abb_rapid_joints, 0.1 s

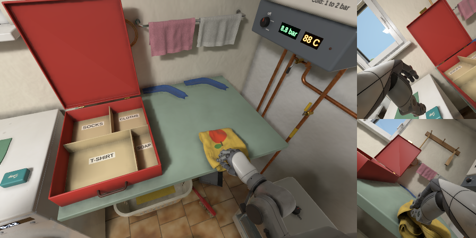R joints -31 13 -9 137 28 -27 -18, 433 -251 57, 64 19 -74, 71 20 67, 0, tips 17 39 134, 24 50 134, 8 51 135, -11 52 132. L joints 62 122 -106 136 -29 -32 129, 460 482 252, 42 6 -91, -90 -11 -42, 70, tips 12 -8 134, 25 -94 136, 7 -94 136, -11 -94 132. Torso joints 798. Base. Head -12 46. Camera 130 -14 648, 68 -14 -72, -20 -98 0
T_ROB_R: MoveAbsJ [-30.9,12.7,-8.8,136.7,27.7,-26.9,-17.9], vmax, fine, tool0;
T_ROB_R: g_MoveTo 0.0;
T_ROB_R: Set_thumb [16.6,38.5,133.6];
T_ROB_R: Set_index [24.4,49.8,134.2];
T_ROB_R: Set_middle [8.2,51.3,135.4];
T_ROB_R: Set_ring [-11.4,51.7,131.7];
T_ROB_L: MoveAbsJ [61.8,122.0,-106.4,135.5,-29.5,-31.8,129.2], vmax, fine, tool0;
T_ROB_L: g_MoveTo 69.5;
T_ROB_L: Set_thumb [11.6,-7.8,133.7];
T_ROB_L: Set_index [25.1,-93.5,135.6];
T_ROB_L: Set_middle [6.6,-93.5,135.5];
T_ROB_L: Set_ring [-11.5,-94.3,131.7];
Set_torso [798.2];
Set_base [0.0,0.0,0.0];
Set_head [-11.6,45.9];

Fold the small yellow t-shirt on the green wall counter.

T_ROB_R: MoveAbsJ [-31.5,12.4,-9.1,135.9,27.6,-25.6,-18.5], vmax, fine, tool0;
T_ROB_R: Set_thumb [19.5,64.7,123.2];
T_ROB_R: Set_index [20.0,35.7,127.6];
T_ROB_R: Set_middle [6.0,42.7,130.4];
T_ROB_R: Set_ring [-11.4,51.6,131.7];
T_ROB_L: MoveAbsJ [61.8,122.0,-106.4,135.6,-29.4,-31.9,129.2], vmax, fine, tool0;
T_ROB_L: g_MoveTo 69.2;
T_ROB_L: Set_thumb [11.5,-7.8,133.6];
T_ROB_L: Set_index [25.1,-93.2,135.6];
T_ROB_L: Set_middle [6.6,-93.6,135.6];
T_ROB_L: Set_ring [-11.4,-93.9,131.7];
